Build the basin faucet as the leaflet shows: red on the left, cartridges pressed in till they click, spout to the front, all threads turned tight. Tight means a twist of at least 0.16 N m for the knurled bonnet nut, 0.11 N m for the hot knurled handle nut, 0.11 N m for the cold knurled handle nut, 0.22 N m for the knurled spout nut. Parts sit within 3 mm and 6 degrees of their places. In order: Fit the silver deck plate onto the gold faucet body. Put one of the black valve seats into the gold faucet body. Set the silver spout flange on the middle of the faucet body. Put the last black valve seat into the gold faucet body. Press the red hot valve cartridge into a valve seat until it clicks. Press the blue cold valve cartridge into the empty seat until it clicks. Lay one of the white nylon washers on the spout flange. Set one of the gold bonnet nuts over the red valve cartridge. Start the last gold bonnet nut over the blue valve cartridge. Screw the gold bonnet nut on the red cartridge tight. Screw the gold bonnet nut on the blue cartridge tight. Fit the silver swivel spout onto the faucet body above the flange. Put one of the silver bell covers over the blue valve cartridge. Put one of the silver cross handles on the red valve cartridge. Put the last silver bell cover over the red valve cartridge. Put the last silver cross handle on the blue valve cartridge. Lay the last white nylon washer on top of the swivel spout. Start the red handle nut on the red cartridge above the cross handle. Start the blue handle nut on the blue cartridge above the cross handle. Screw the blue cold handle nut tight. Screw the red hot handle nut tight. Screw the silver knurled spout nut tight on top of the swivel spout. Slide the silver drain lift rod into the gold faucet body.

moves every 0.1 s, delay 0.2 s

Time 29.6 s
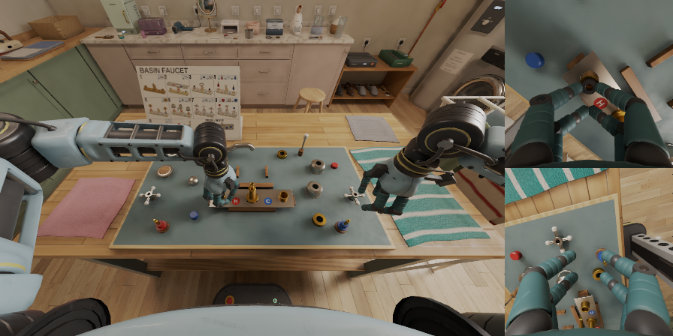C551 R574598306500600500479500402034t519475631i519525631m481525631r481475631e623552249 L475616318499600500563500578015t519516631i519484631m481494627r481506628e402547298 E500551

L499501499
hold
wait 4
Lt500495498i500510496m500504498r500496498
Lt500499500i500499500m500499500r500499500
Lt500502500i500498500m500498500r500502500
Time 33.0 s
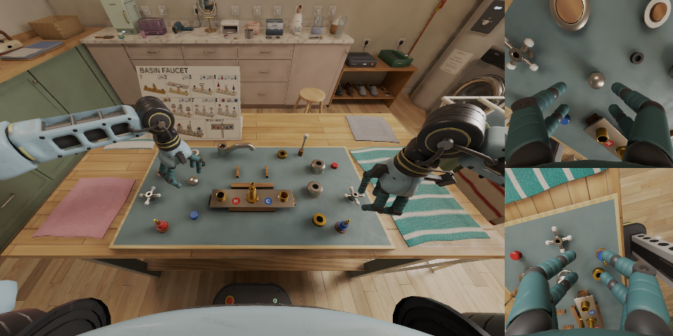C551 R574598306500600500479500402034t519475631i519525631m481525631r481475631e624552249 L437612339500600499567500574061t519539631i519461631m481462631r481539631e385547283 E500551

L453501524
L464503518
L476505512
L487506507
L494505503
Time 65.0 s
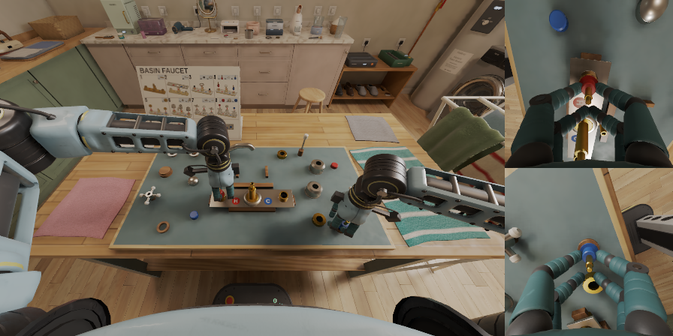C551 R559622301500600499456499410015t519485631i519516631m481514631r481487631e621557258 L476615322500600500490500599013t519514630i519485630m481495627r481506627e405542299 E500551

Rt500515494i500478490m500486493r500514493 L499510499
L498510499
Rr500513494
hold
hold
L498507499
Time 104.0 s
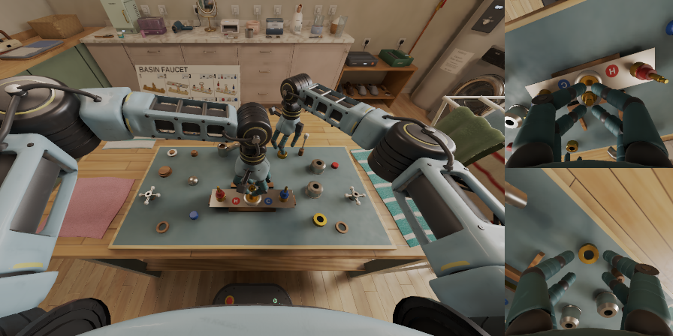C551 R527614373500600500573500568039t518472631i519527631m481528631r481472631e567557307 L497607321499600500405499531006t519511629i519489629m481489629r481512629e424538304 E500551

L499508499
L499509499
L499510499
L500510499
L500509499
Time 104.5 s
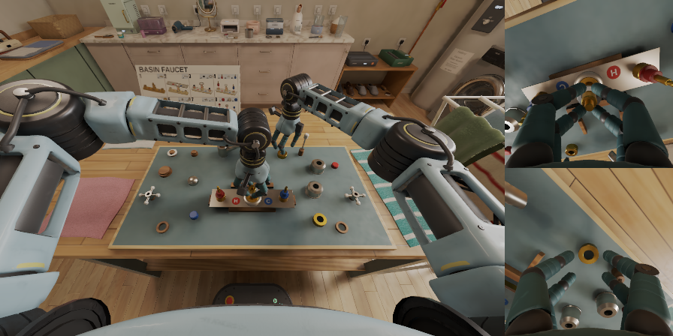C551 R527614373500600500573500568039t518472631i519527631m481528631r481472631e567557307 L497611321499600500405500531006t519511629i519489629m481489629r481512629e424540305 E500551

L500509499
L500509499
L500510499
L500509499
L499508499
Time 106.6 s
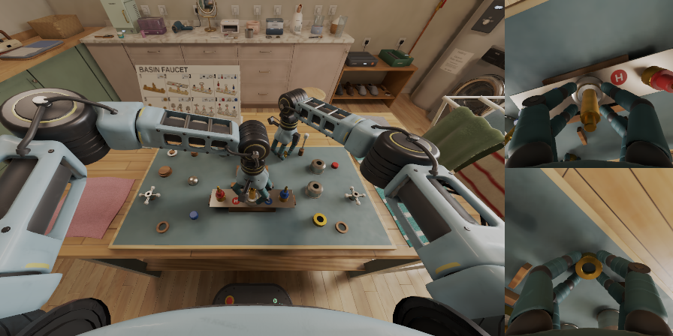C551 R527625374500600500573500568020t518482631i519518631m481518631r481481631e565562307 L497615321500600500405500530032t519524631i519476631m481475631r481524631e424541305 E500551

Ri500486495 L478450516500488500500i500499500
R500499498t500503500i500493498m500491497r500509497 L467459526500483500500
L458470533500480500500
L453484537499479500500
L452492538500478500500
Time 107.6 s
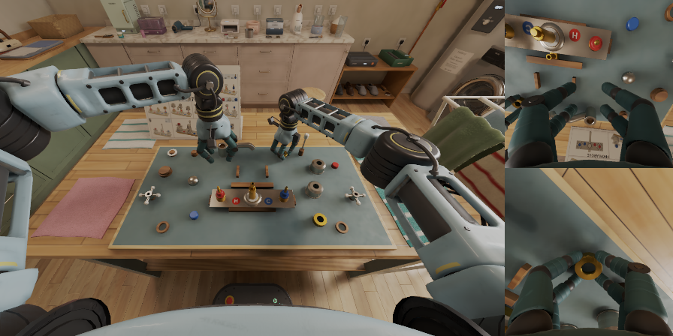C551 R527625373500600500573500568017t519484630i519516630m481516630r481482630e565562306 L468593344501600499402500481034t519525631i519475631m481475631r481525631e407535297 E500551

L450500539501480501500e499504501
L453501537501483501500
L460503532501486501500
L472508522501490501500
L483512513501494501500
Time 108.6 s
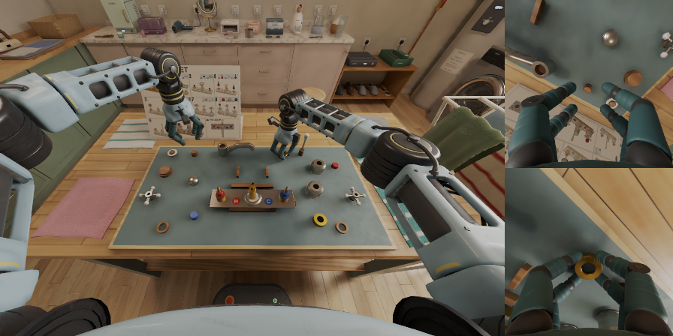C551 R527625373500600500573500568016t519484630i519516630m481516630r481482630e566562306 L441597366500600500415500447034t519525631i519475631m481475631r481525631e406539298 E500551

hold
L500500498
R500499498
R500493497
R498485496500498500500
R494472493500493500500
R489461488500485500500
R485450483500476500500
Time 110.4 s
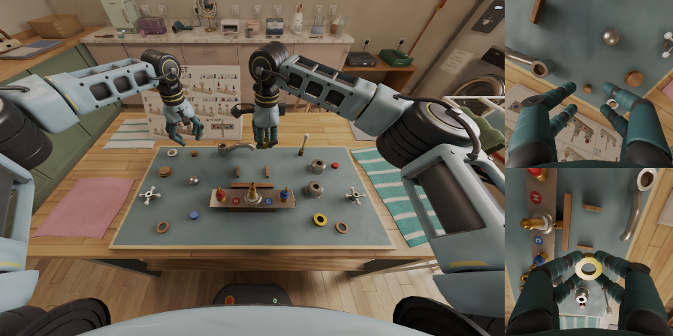C551 R503591351500600501475499597014t519485629i519515629m481516630r481483630e566547307 L441598366500600500415500447034t519525631i519475631m481475631r481525631e406539298 E500551

R452507453499454500500i501488496m501486494r501515494
R453514454499457500500i501488496m501486494r501515494
R456522456499462500500i501488495m501486494r501515494
R464530464499470501500i501488495m501486494r501515494
R473536473500479501500i501488495m501485494r501516494
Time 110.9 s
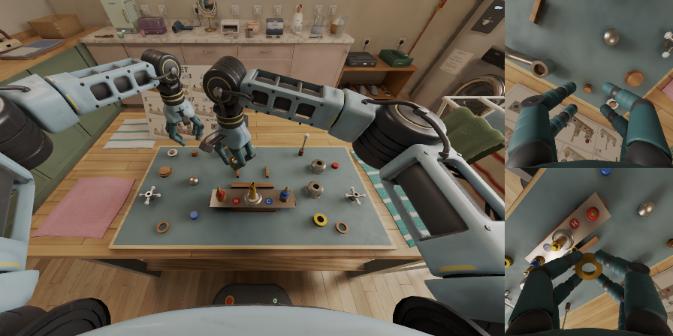C551 R483593332500600500418500557014t519485629i519515629m481516629r481483630e555548308 L442598366500600500415500447034t519525631i519475631m481475631r481525631e406539298 E500551

R485534484500488501500i501488495m501485494r501515494
R494528491i501488495m501485494r501515494
R499518497500498501500i501488495m501486494r501515494
R501511498i501488495m501485494r501515494
Rt499502500i501494498m501491497r501510497
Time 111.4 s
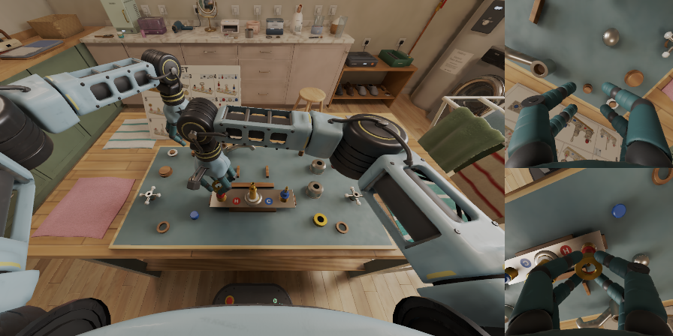C551 R471606321500600500405501530014t519485629i519515629m481516629r481483630e547554307 L442598366500600500415500447034t519525631i519475631m481475631r481525631e406539298 E500551

Ri501494498m501491497r501509497
Ri501494498m501491497r501510497
Ri502494498m501491497r501511496
Ri502494498m501491497r501511496
Ri502494498m501491497r501511496
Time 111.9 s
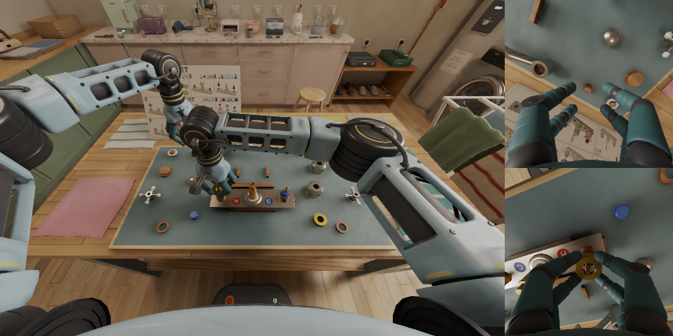C551 R471609321500600499404500529016t518483630i519515629m481516630r481482630e547556307 L442598366500600500415500447034t519525631i519475631m481475631r481525631e406539298 E500551

Ri502494498m501491497r501511496
Ri502494498m501491497r501511496
R502499499i502494498m501491497r501511496
Ri502494498m501491497r501511496
Ri502494498m501491497r501511496
Ri502494498m501491497r501511496
Ri502494498m501491497r501511496
Ri502494498m501491497r501511496
Ri502494498m501491497r501511496
R501500499i502494498m501491497r501511496
R501501499i502494498m501491497r501511496
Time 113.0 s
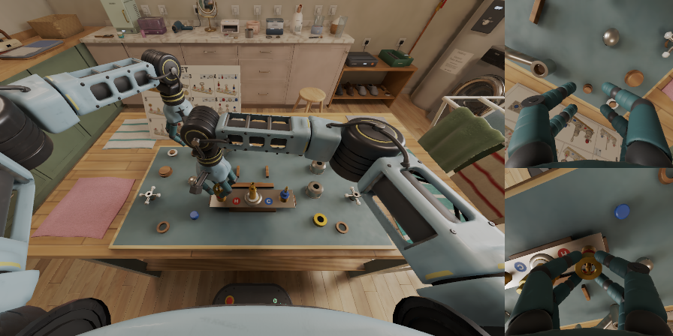C551 R472609321500600499404500530016t518483630i519516630m481516630r481482630e547556307 L442598366500600500415500447034t519525631i519475631m481475631r481525631e406539298 E500551

R501503498i502494498m501491497r501511496
R501503498i502494498m501491497r501511496
R501504498i502494498m501491497r501511496
R501505499i501494498m501491497r501511496
R501508499i501494498m501491497r501511496
R501512499i501494498m501491497r501511496
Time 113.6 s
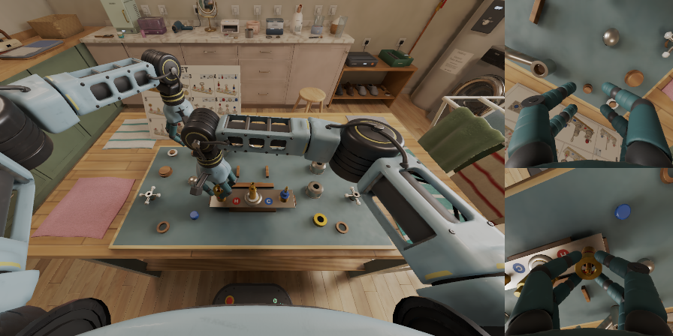C551 R472611321500600500404500530016t518483630i519516630m481516630r481482630e547556307 L442598366500600500415500447034t519525631i519475631m481475631r481525631e406539298 E500551

R501513499i501494498m501491497r501511496
R501510499i501494498m501491497r501511496
R501507499500513500500i501494498m501491497r501511496
R501503499500535500500i501493498m501491497r501510496
R502501499500556500500t500505498i501492497m501490496r501511496
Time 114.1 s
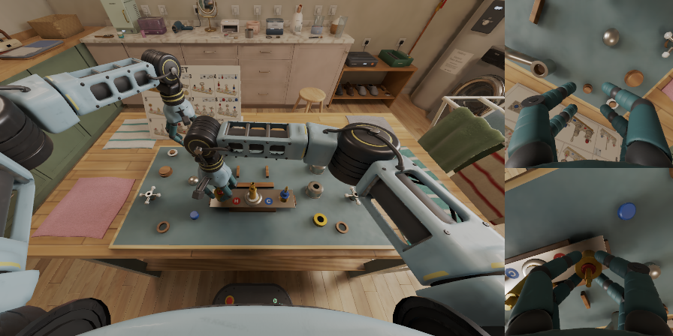C551 R471615321500600499405500530017t518483630i519516630m481516630r481483630e547559307 L442598366500600500415500447034t519525631i519475631m481475631r481525631e406539298 E500551

R502501499500567500500t500506498i501490496m501488495r501513495
R502501499500571500500t500507497i501488495m501486494r501515494
R502501499501572500500i501487495m501485494r501515494
R502500499501572500500t499507497i501487495m501486494r501515494
R502500499500573500500i501487495m501486494r501515494e500508499
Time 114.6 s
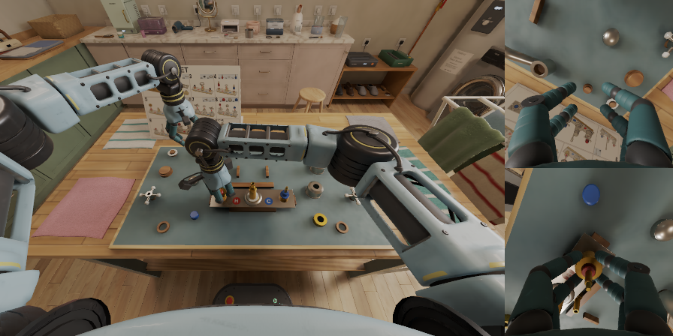C551 R472616321500600499450500587016t519484630i519516630m481516629r481483630e547559307 L442598366500600500415500447034t519525631i519475631m481475631r481525631e406539298 E500551

R502500499500573500500i501487495m501486494r501515494
R502500499500572500500i501487495m501486494r501515494
R502500499501572500500i501487495m501486494r501515494
R502500498501572500500i501488495m501486495r501515494
R502500498500559500500i502488495m501486495r501515494
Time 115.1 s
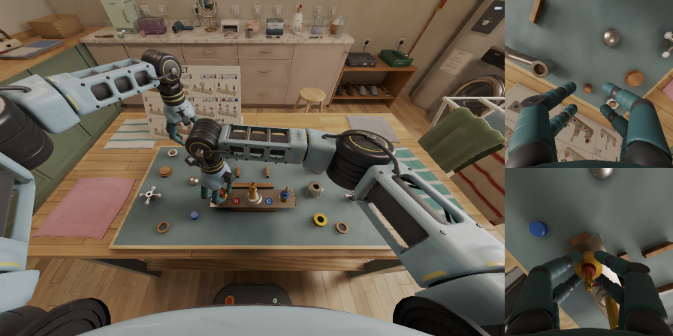C551 R472616321500600500561500579015t518484629i519516630m481516629r481483630e547562307 L442598366500600500415500447034t519525631i519475631m481475631r481525631e406539298 E500551

R502500498500536500500i502488495m501486495r501515494
R501500499500516500500i502488495m501486494r501515494
Ri502488495m501486494r501515494
Ri502488495m501486494r501515494
Rt500505499i502491497m502489496r502512496
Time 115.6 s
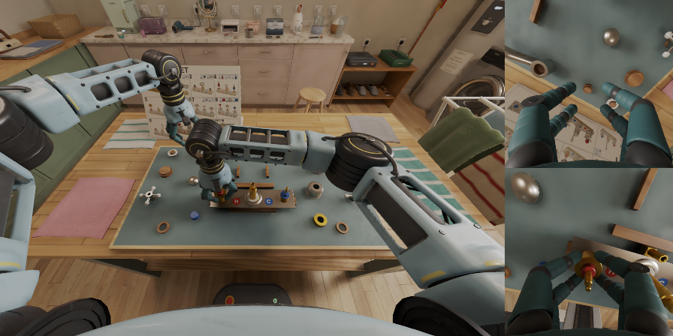C551 R472616321500600500596500527015t518484629i519515630m481515629r481483630e547563306 L442598366500600500415500447034t519525631i519475631m481475631r481525631e406539298 E500551

Rt500504499i501492497m501491497r501510496
Rt500501500i500497499m500497499r500503499
Rt500499500i500501500m500501500r500499500
Rt500497500i500503500m500503500r500497500
Rt500497500i500503500m500503500r500497500
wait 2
Rm500501500
hold
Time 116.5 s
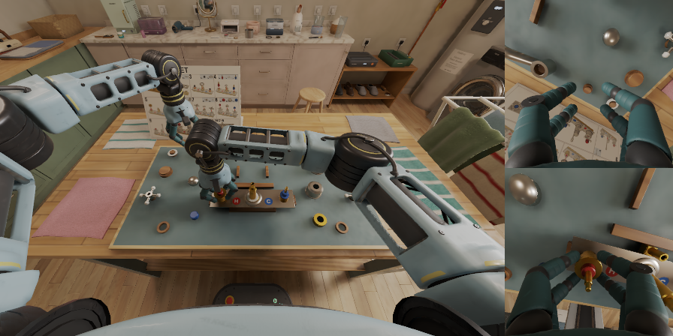C551 R472616321500600500596500526023t519480630i519519630m481520630r481479630e547563306 L442598366500600500415500447034t519525631i519475631m481475631r481525631e406539298 E500551

hold
R502498498
R502492498
R502483499500499500500 L502499497
R505469498500496500500 L505496492500501500500
R511459497500493500500t500496500i500506500m500505500r500496500 L510493485500502500500
R524455494500488500500t500494501i500507501m500506501r500495501 L517490473500506500500
R538457491500483500500t500494501i500507501m500507501r500494501 L525488463500509500500
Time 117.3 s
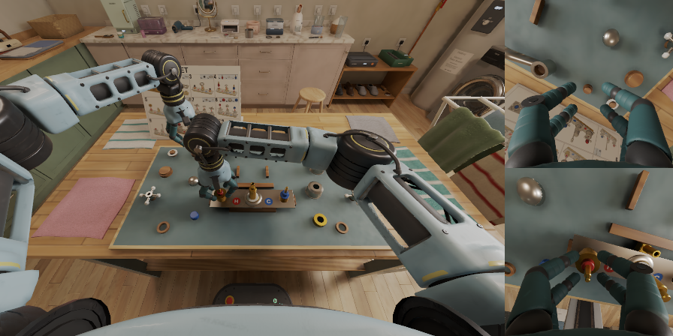C551 R472611321500600500596500528024t519480630i519519630m481520630r481479630e548561307 L442598366500600500415500447034t519525631i519475631m481475631r481525631e406539298 E500551

R552468488500479500500t500496501i500505501e549482501 L531489453500514500500
R560480486500476499500e557487497 L536492447500518500500
R564491484499475499500m500502500e561492491 L537496443499521500500
R564497484499474499500t500499500r500499500e561500487 L537501442499522500500
R563499485499474499500 L536511444499522500500
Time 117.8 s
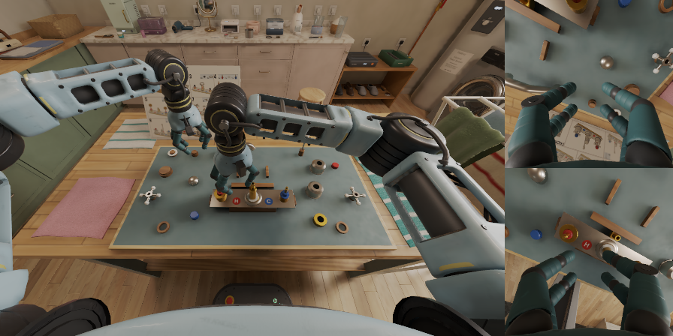C551 R491595317499600502584500554038t519473631i519527631m481527631r481473631e569553307 L454594348500600501407500463034t519525631i519475631m481475631r481525631e399535293 E500551

R563500485499473499500 L535520447499521500500
R563500485499473499500 L529530455499517500500
R563501485499473498500 L523535464498514500500
R564502484499473498500 L515532475499509500500
R564505484499474499500 L510525484499506499500
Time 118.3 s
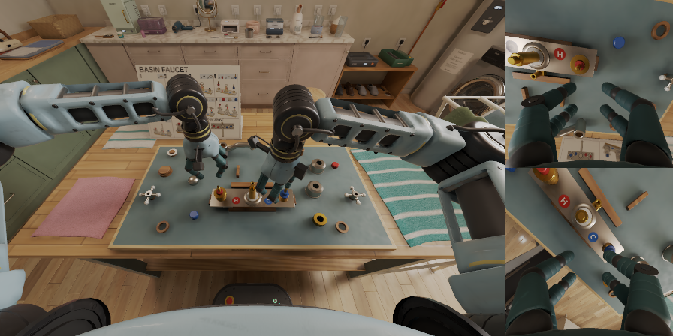C551 R517594311498600501557500582039t519472631i519527631m481528631r481472631e595554296 L468601327499600501400500492034t519525631i519475631m481475631r481525631e400537294 E500551

R561514485499476499500 L505516492
R555525486499478499500 L502510495
R542536489499481498500 L500505498
R528541492499485499500
R515536495499490499500
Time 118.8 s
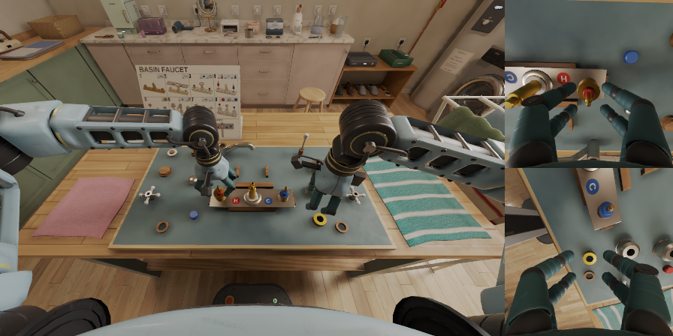C551 R541599306498600501527500596039t519472631i519527631m481528631r481472631e612556279 L471609321500600500400500499034t519525631i519475631m481475631r481525631e400539295 E500551

R507527497500494499500
R502517498
R500510498
hold
hold
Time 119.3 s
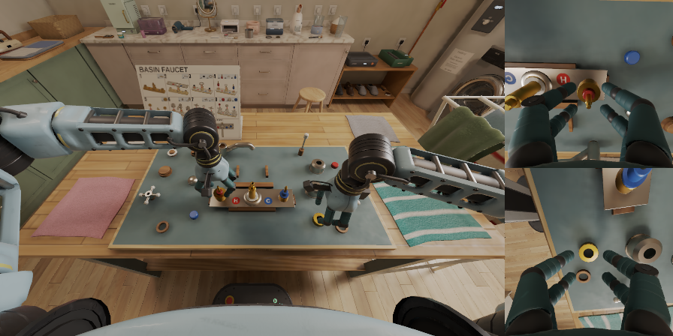C551 R548613304499600500512500599039t519472631i519527631m481528631r481472631e617560270 L471610321500600500400500499034t519525631i519475631m481475631r481525631e400540295 E500551

hold
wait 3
R498500499
hold
hold
hold
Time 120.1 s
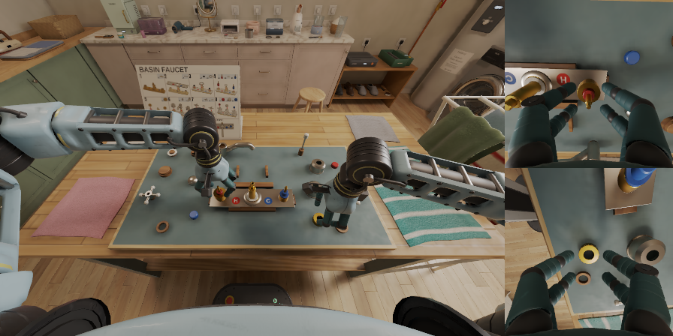C551 R548614304500600500512500599039t519472631i519527631m481528631r481472631e617560270 L471610321500600500400500499034t519525631i519475631m481475631r481525631e400540295 E500551

R499509499 L500505499e504498502
R499518499 L500510499e503499502
R499525499 L500513499e504503503
R499526499t500506500i500494500m500495500r500506500 L500512499
R499521499t500512500i500488500m500489500r500512500 L499509499
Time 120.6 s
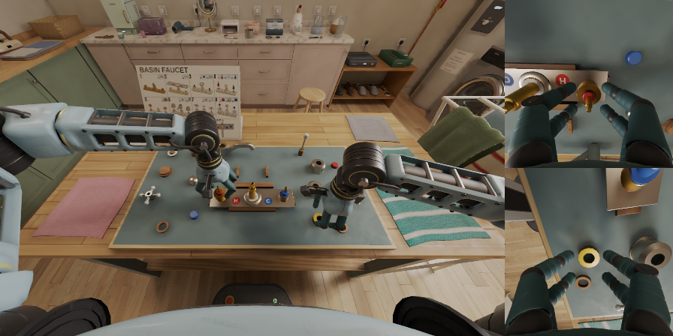C551 R548619304500600500512500599039t519472631i519527631m481528631r481472631e616562270 L471613321500600500400500499034t519525631i519475631m481475631r481525631e401540296 E500551

R499514499t500512500m500489500 L499506499
Rt500507500i500490500m500489500r500510500
R500502498t500502499i500496499m500496499r500504499
Rt500505497i500490496m500490496r500511496
Rt500510495i500483492m500483492r500518492 Lt500488500i500512500m500511500r500489500
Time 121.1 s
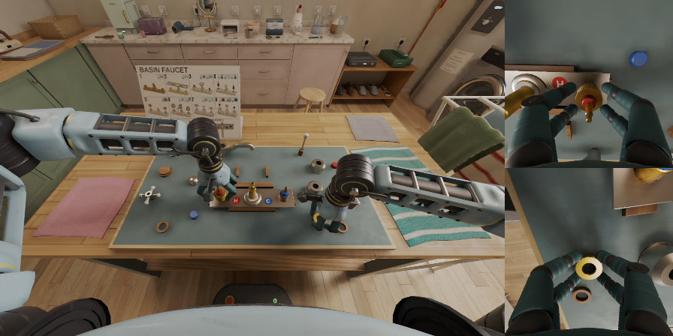C551 R548625304500600500512500599018t519483631i519517631m481519631r481482632e616564270 L471616321500600500400500499034t519525631i519475631m481475631r481525631e401541296 E500551

hold
Lt500494500i500505500m500506500r500494500
Rt499503500i500492497m500491497r500511496 Lt500498498i500505498m500505498r500495498
Lt500494497i500511495m500511496r500489496
Rr500512495 Lt500493496i500513494m500512495r500488495
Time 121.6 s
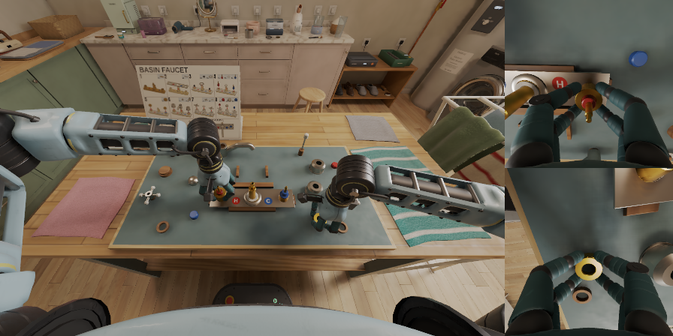C551 R548625304500600500512500599012t519486629i519514629m481517630r481483631e616564270 L471616321500600500400500499019t519517632i519482632m481482631r481518631e401541296 E500551

Lt500493498i500512496
Li500511496
hold
Lm500509497
hold
hold
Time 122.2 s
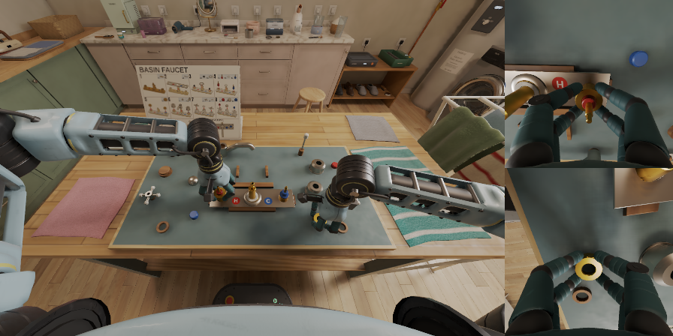C551 R548625304500600500512500599013t519485630i519515630m481517630r481482630e616564270 L471616321500600500400500499016t519516630i519484630m481484630r481517630e401541296 E500551

hold
hold
L500498499
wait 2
R499493500 L500498498500523500500
R498485500500498500500 L500498498500546500500
R496473501500492500500 L499498499500563500500
R494464502500485500500 L499498499500568500500t499493497i500512495m500511495r500487495
R493459504500479500500t500504498m500489496r500514495e495486512 L500498499501569500500t499492496i500514494m500513494r500486494e500501500
R492460505500475500500t500505497i500490496m500487495r500516493 L500498499501570500500t499491496i500516493m500515493r500484493
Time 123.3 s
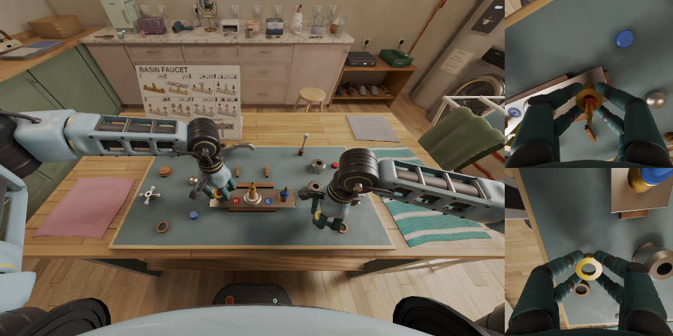C551 R547618304499600500504500600013t519485630i519515630m481517630r481482630e616562271 L471616321500600500418500558016t519516630i519484630m481484630r481517630e401542296 E500551

R491463505500473500500t500507497i500488495m500485494r500517492 L500498499500570500500
R489466505500472500500i500487495m500484494r500518492 L500498499500570500500m500515494
R487469507500472500500 L500498498500570500500e499501500
R485472508499472500500r500517493 L500498498500570500500
R481478511499472500500 L500498498500570500500
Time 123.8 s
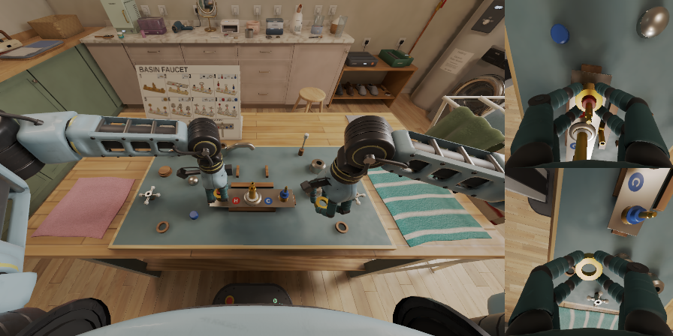C551 R543602307499600500465499594012t519486629i519514630m481517630r481483630e613556277 L471616321500600500509500600015t519515630i519484630m481485630r481516630e401543296 E500551

R477483513500472500500 L500498498500569500500
R474490515500472500500 L500498498501569499500e499499499
R472496517501472500500 L500498499500570499500
R469503518501472500500 L500498499500570499500
R468509519501473500500 L500498499500570500500
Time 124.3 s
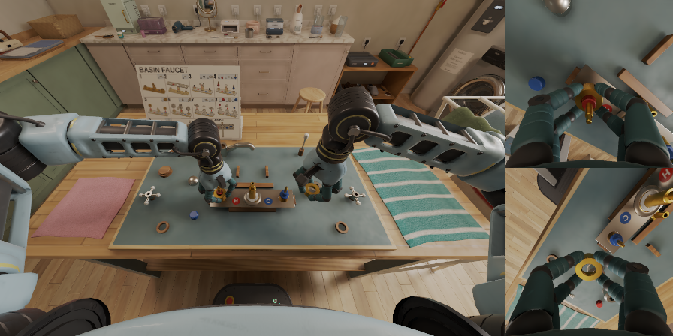C551 R534595313500600499433501574012t519486629i519514630m481517630r481483630e606555286 L471616321500600500585500552015t519515630i519484630m481485630r481516630e401544296 E500551

R471520516500477500500 L500498499501570500500
R478529513501482501500 L500498498500570500500
R487531507501489501500 L500498498500570500500e500499500
R494526503 L500498498500569499500
R498518499 L500498498500569499500
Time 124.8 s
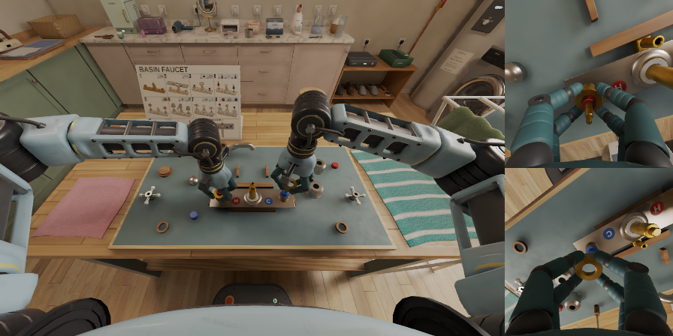C551 R522604320500600499411501545012t519486629i519514630m481517630r481483630e594559296 L471616321500600500583500444015t519515629i519484630m481485630r481516630e401545296 E500551

R500511498 L500498498500570500500
Rt499503499i500490496m500487494r500514494 L500498499500570500500
Rt499501500i500493498m500490496r500511496 L500498499500570500500e502499501
L500498499500569500500
Rr500512496 L500498499500570500500
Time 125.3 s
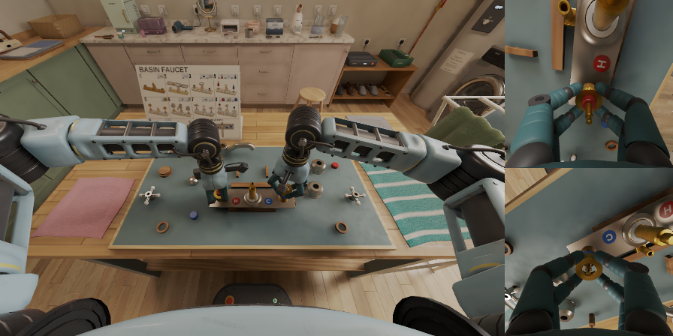C551 R522609321500600499410500544013t519486629i519514630m481517630r481483630e594561296 L471616321500600500494500400015t519515629i519484630m481485630r481516630e400546296 E500551

L500498499500570500500
L500498499500566500500
L500498499500546500500
L500498499500524500500
hold
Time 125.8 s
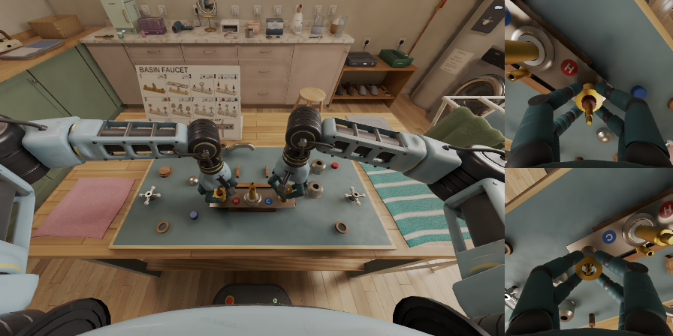C551 R522609321500600499410500544013t519485630i519514630m481517630r481482630e594561296 L471616321500600500415500448015t519515629i519484630m481485630r481516630e401546296 E500551

Lt499496499i500510497m500509497r500490496
hold
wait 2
R500501499 Lt500496499i500508497m500507497r500492497
R500502499 Lt500499500i500503499m500502499r500497499
R500503499 Lt500501500i500499500m500499500r500501500
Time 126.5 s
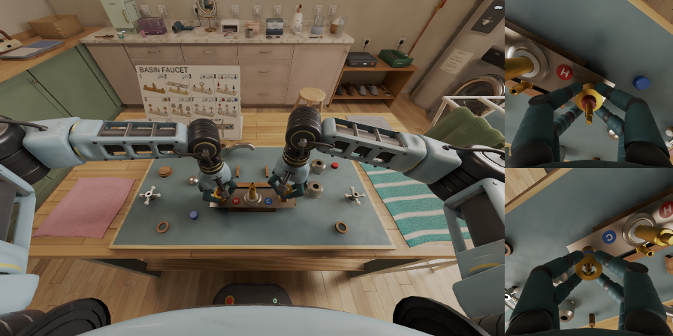C551 R522609321500600500410500544013t519485630i519514630m481517630r481482630e594561296 L471616321500600500411500454016t519516630i519484630m481484630r481517630e400547296 E500551

R500504499 Lt500503500i500497500m500497500r500503500
R500505499 Lt500505500i500495500m500495500r500505500
R500507498 L499499499500497500500m500496500
R500510498 L499499499500478500500e501496500
R500513499 L500499499500455500500t500502500i500497500m500498500
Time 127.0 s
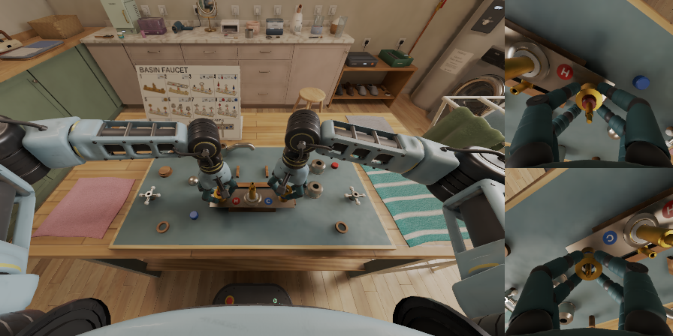C551 R522611321500600499410500544013t519485630i519514630m481517630r481482630e594562296 L471616321500600500411500454025t519521630i519480631m481480630r481521630e400546296 E500551

R500512499 L500499498500439500500m500498500
R500508499500503500500 L501500498500433500500t500502501m500498501r500501501
R500504499500523500500 L500500499500431500500
R500501499500545500500 L500500499500431500500r500501501e502499501
R500501500500561500500t500503499i500492497m500489496r500514494 L500499499500430500500i500499500m500499500r500501500
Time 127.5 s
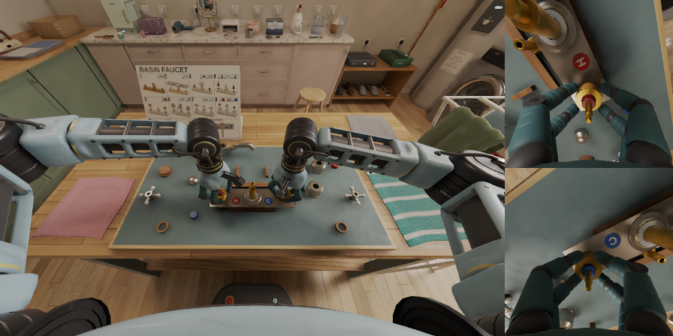C551 R522616321500600499414500551013t519485630i519515630m481517630r481482630e594564295 L471616321500600500474500404031t519524631i519477631m481477631r481523631e401546296 E500551

R500501500500568500500t500505499i500490496m500487495r500516494 L500499499500430500500
R500501499501570500500t500506498i500488495m500485494r500518492 L500499499500430500500
R500501499501570500500m500484494r500519492 L500500499500431500500e501496500
R500501500500570500500i500488495 L500500499500431500500
R500500500500570500500r500518493 L500499499500431500500
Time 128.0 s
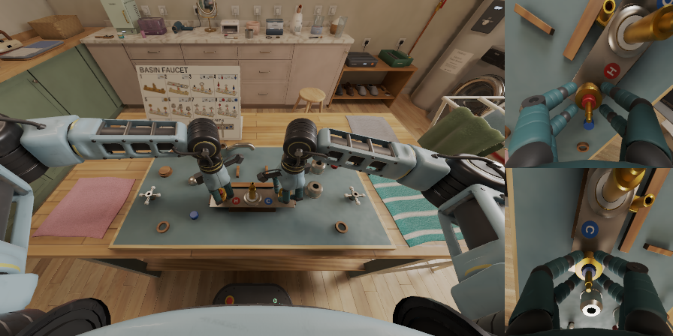C551 R522616321500600500493500600012t519486629i519514630m481517630r481483630e594566295 L471616321500600499570499428032t519524631i519476631m481476631r481524631e401545296 E500551

R500500499500570500500e499503500 L500499499500431501500
R500500499500570500500 L500499500500430501500
R500500499500570500500 L500500499500430501500
R500500499500570500500 L500500499501430500500
R500501499501570499500 L500500499501431500500e500498500
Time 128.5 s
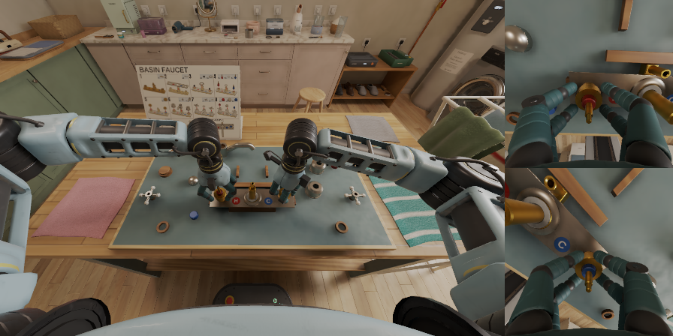C551 R522616321499600500582501557012t519486629i519514630m481517630r481483630e593568295 L471616321500600500597500524032t519524631i519476631m481476631r481524631e401544296 E500551

R500501499501570499500 L500499499500431500500
R500500499500570500500 L500499499500431500500
R500500499500570500500 L500499499500430500500
R500501498500570500500 L500500499500430500500e503496501
R500501498500570499500 L500500499500430500500
